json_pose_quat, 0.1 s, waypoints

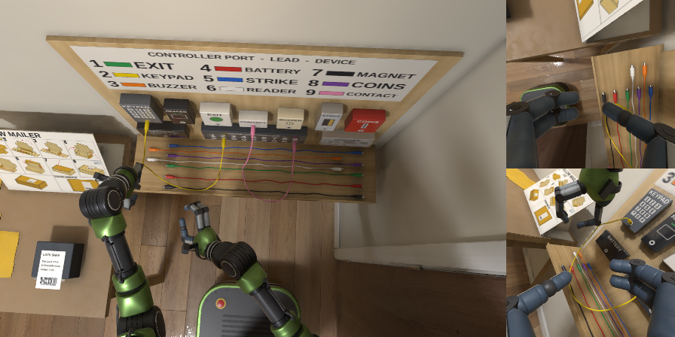R 498 191 173, 75 63 -21, 57 -44 70, 48, tips 0 -33 130, 12 32 131, -12 32 131. L 562 352 152, 2 8 -100, 97 -26 -1, 29, tips 0 24 130, 12 -23 131, -12 -22 130. Base. Camera 394 -37 1268, 22 3 -98, 5 -100 -2
{"right": {"position": [0.498, 0.191, 0.173], "rotation": [0.030, 0.571, 0.528, 0.628], "gripper": 0.048, "thumb": [0.000, -0.033, 0.130], "index": [0.012, 0.032, 0.131], "middle": [-0.012, 0.032, 0.131]}, "left": {"position": [0.562, 0.352, 0.152], "rotation": [0.027, -0.793, -0.607, -0.030], "gripper": 0.029, "thumb": [0.000, 0.024, 0.130], "index": [0.012, -0.023, 0.131], "middle": [-0.012, -0.022, 0.130]}, "base": [0.000, 0.000, 0.000]}

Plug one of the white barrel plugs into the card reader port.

{"right": {"rotation": [0.029, 0.569, 0.528, 0.629], "gripper": 0.049, "index": [0.012, 0.033, 0.131]}, "left": {"position": [0.606, 0.357, 0.108], "rotation": [-0.001, -0.738, -0.675, 0.005], "gripper": 0.028, "index": [0.012, -0.022, 0.130], "middle": [-0.012, -0.023, 0.131]}, "base": [0.001, 0.000, 0.000]}
